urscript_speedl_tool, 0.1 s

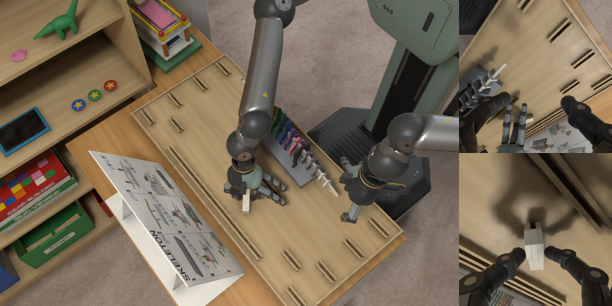R -16 1213 508, 2 99 -16, 100 -3 -7, 22, tips 0 -21 145, 23 102 129, 0 19 146, -23 102 129. L 227 1057 424, -17 98 4, -21 0 -98, 60, tips 0 40 145, 23 -102 129, 0 -38 146, -23 -103 129. Base. Camera 1258, -5 88 47, 100 5 0

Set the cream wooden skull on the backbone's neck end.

speedl(in_tool([0.000, 0.000, 0.000, 0.00, 0.00, 0.00]), a=5) # right
rq_move(230) # right
set_thumb([0.000, 0.010, 0.000]) # right
set_index([0.000, 0.000, 0.000]) # right
set_middle([0.000, -0.011, 0.000]) # right
set_ring([0.000, 0.000, 0.000]) # right
speedl(in_tool([0.000, 0.000, 0.000, 0.00, 0.00, 0.00]), a=5) # left
rq_move(132) # left
set_thumb([0.000, 0.000, 0.000]) # left
set_index([0.000, 0.000, 0.000]) # left
set_middle([0.000, 0.000, 0.000]) # left
set_ring([0.000, 0.000, 0.000]) # left
set_base([0.000, 0.000, 0.00])
